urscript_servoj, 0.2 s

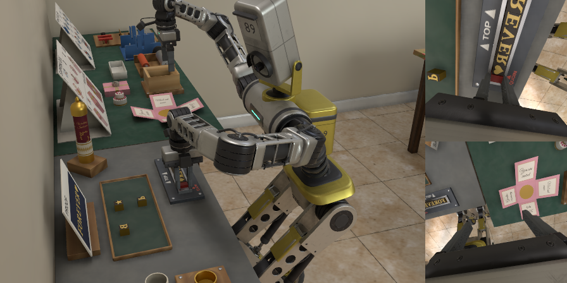R joints 166 60 -129 99 -52 115 -145, 319 -340 267, 0 0 -100, 0 -100 0, 110. L joints 110 33 -100 115 -74 84 -9, 366 89 38, 0 0 -100, -100 -2 0, 24. Torso joints 233. Base. Camera 590 1306 823, -22 -86 -46, -97 26 -2
servoj([2.9022, 1.0467, -2.2502, 1.7208, -0.9067, 2.0130, -2.5348]) # right
rq_move(0) # right
servoj([1.9192, 0.5713, -1.7500, 2.0059, -1.3003, 1.4672, -0.1538]) # left
rq_move(199) # left
set_torso([0.233])
set_base([0.000, 0.000, 0.0000])

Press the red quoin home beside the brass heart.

servoj([2.9019, 1.0480, -2.2507, 1.7222, -0.9075, 2.0121, -2.5347]) # right
servoj([1.9183, 0.5683, -1.7497, 2.0036, -1.3002, 1.4666, -0.1532]) # left
rq_move(163) # left
set_base([0.000, 0.000, 0.0002])
